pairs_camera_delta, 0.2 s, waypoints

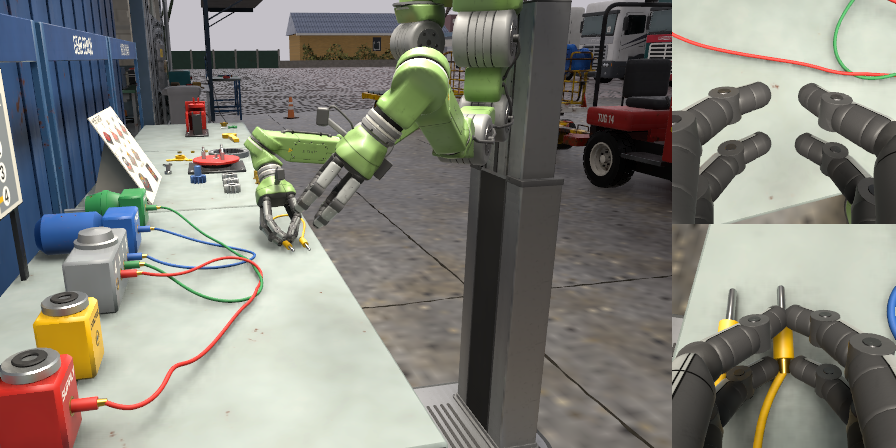R -117 29 1332, 25 90 -37, -92 11 -37, 0, tips 18 -4 149, 18 8 149, -18 11 147, -18 -12 147. L -37 -22 887, -64 73 24, 3 -28 96, 16, tips 18 16 147, 18 -16 147, -18 -16 147, -18 16 146. Base. Camera 427, -1 -96 -28

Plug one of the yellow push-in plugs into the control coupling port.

R: position x=+0 y=-12 z=-3 rotation rx=+0.0 ry=+0.0 rz=-0.1 thumb thumb_x=+0 thumb_y=+31 thumb_z=-21 index index_x=+0 index_y=-40 index_z=-31 middle middle_x=+0 middle_y=-38 middle_z=-25 ring ring_x=+0 ring_y=+38 ring_z=-25 | L: position x=+0 y=+0 z=+0 grip=+1 thumb thumb_x=+0 thumb_y=+0 thumb_z=+0 index index_x=+0 index_y=+0 index_z=+0 middle middle_x=+0 middle_y=+0 middle_z=+0 ring ring_x=+0 ring_y=+0 ring_z=+0 | base forward=+0 left=+0 turn_left=+0.0
